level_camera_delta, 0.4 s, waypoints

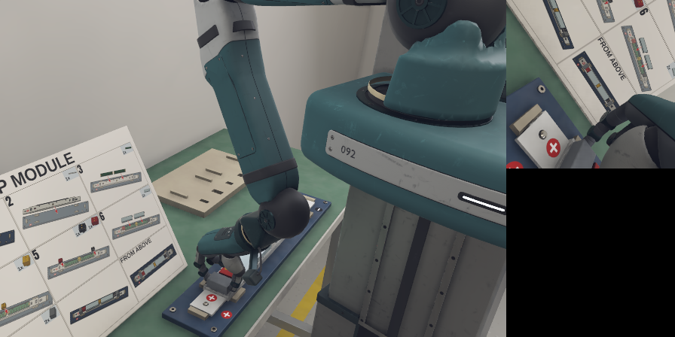R -8 562 703, 10 97 24, -88 -3 47, 23, tips 18 21 124, 21 73 126, 6 45 63. Base. Camera 606, 4 43 90, 100 -9 0

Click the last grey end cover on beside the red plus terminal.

R498503499500499500505t500496500i501504500m500500500 B500500500
